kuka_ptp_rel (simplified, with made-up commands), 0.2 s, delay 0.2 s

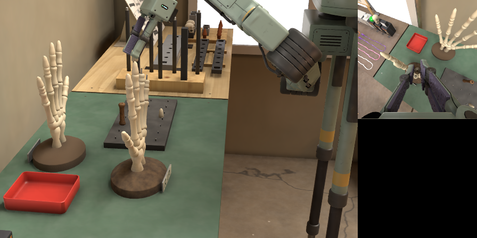R joints -85 112 53 104 89 106 -51, 653 256 1137, 41 37 -84, 51 -85 -12, 14. Torso joints 589. Base. Camera 386 1456 1491, 12 -91 -40, -99 -14 1

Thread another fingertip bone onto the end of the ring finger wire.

GRIP(7.6)
